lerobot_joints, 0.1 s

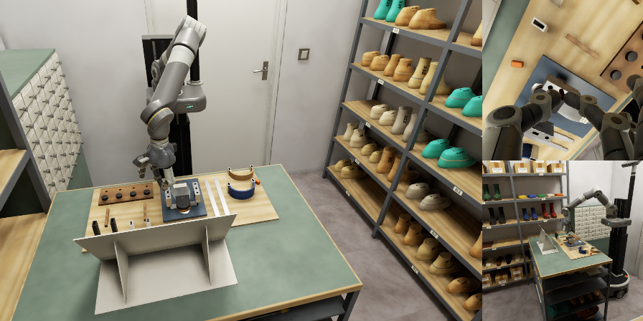R joints -21 49 -42 88 14 69 103, 653 -78 158, -6 -4 -100, -87 -49 7, 3, tips 0 -14 175, 30 94 176, 0 12 177, -30 95 176. Torso joints 862. Base. Camera 1594 -71 858, -80 25 -55, 27 96 4
{"j1.pos": -21.4, "j2.pos": 48.7, "j3.pos": -41.6, "j4.pos": 88.4, "j5.pos": 13.5, "j6.pos": 69.1, "j7.pos": 102.7, "grip.pos": 2, "thumb_x.pos": 0.0, "thumb_y.pos": -14.5, "thumb_z.pos": 175.5, "index_x.pos": 30.3, "index_y.pos": 94.1, "index_z.pos": 176.0, "middle_x.pos": 0.0, "middle_y.pos": 11.7, "middle_z.pos": 177.5, "ring_x.pos": -30.3, "ring_y.pos": 94.8, "ring_z.pos": 176.1, "t1.pos": 862.5, "forward.pos": 0.0, "left.pos": 0.0, "turn_left.pos": 0.0}

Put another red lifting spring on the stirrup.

{"j1.pos": -21.6, "j2.pos": 50.5, "j3.pos": -40.8, "j4.pos": 86.7, "j5.pos": 14.7, "j6.pos": 68.7, "j7.pos": 103.8, "grip.pos": 0, "thumb_x.pos": 0.0, "thumb_y.pos": -6.9, "thumb_z.pos": 172.5, "index_x.pos": 30.3, "index_y.pos": 94.3, "index_z.pos": 175.9, "middle_x.pos": 0.0, "middle_y.pos": -0.9, "middle_z.pos": 172.1, "ring_x.pos": -30.3, "ring_y.pos": 94.3, "ring_z.pos": 176.3, "t1.pos": 862.5, "forward.pos": -0.2, "left.pos": 0.0, "turn_left.pos": 0.0}
